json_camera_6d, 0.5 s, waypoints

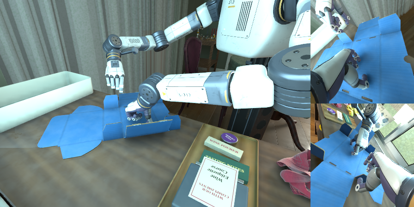R -155 -53 712, 1 93 38, 26 36 -90, 30, tips 16 16 107, 16 78 108, 6 44 74, -10 40 66, -22 39 60. L -51 75 644, 8 84 54, 71 33 -62, 31, tips 16 -15 107, 16 -78 107, 6 -44 74, -10 -40 66, -22 -39 60. Camera 1099, 2 -88 -47
{"right": {"position": [-0.155, -0.053, 0.712], "rotation": [0.967, -0.104, 0.234, 0.256, 0.365, -0.895], "gripper": 0.030, "thumb": [0.016, 0.016, 0.107], "index": [0.016, 0.078, 0.108], "middle": [0.006, 0.044, 0.074], "ring": [-0.010, 0.040, 0.066], "little": [-0.022, 0.039, 0.060]}, "left": {"position": [-0.051, 0.075, 0.644], "rotation": [0.697, -0.437, 0.569, 0.713, 0.331, -0.619], "gripper": 0.031, "thumb": [0.016, -0.015, 0.107], "index": [0.016, -0.078, 0.107], "middle": [0.006, -0.044, 0.074], "ring": [-0.010, -0.040, 0.066], "little": [-0.022, -0.039, 0.060]}}

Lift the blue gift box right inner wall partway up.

{"right": {"position": [-0.138, -0.063, 0.830], "rotation": [0.966, -0.112, 0.232, 0.257, 0.364, -0.895], "gripper": 0.030, "thumb": [0.016, 0.015, 0.106], "index": [0.016, 0.078, 0.108], "middle": [0.006, 0.044, 0.074], "ring": [-0.010, 0.040, 0.066], "little": [-0.022, 0.039, 0.060]}, "left": {"position": [-0.050, 0.089, 0.651], "rotation": [0.701, -0.442, 0.560, 0.709, 0.340, -0.618], "gripper": 0.031, "thumb": [0.013, -0.015, 0.109], "index": [0.016, -0.078, 0.107], "middle": [0.006, -0.044, 0.074], "ring": [-0.010, -0.040, 0.066], "little": [-0.021, -0.039, 0.060]}}
